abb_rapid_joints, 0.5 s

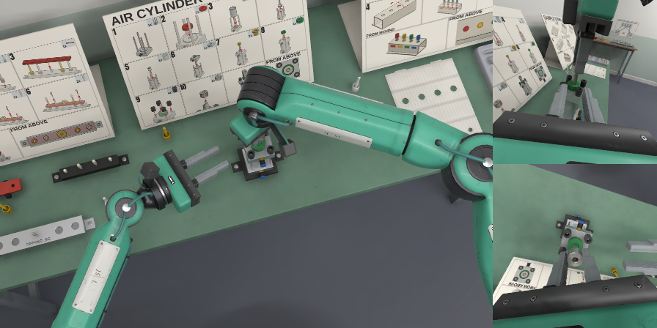R joints 98 5 -98 61 -79 87 -150, 700 27 184, 0 0 -100, -42 91 0, 24. L joints 54 46 -59 91 -41 39 -75, 678 120 174, 27 -95 -14, -96 -27 -1, 26. Torso joints 591. Camera 291 169 1373, 29 -8 -95, -28 -96 0
T_ROB_R: MoveAbsJ [98.4,5.4,-98.1,61.2,-79.2,87.2,-149.8], vmax, fine, tool0;
T_ROB_R: g_MoveTo 23.8;
T_ROB_L: MoveAbsJ [54.3,46.0,-58.9,90.6,-41.3,38.7,-74.9], vmax, fine, tool0;
T_ROB_L: g_MoveTo 25.6;
Set_torso [591.3];

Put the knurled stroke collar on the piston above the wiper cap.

T_ROB_R: MoveAbsJ [98.3,5.3,-98.2,61.1,-79.3,87.1,-149.8], vmax, fine, tool0;
T_ROB_R: g_MoveTo 0.2;
T_ROB_L: MoveAbsJ [54.9,40.0,-61.2,87.7,-44.2,35.5,-74.5], vmax, fine, tool0;
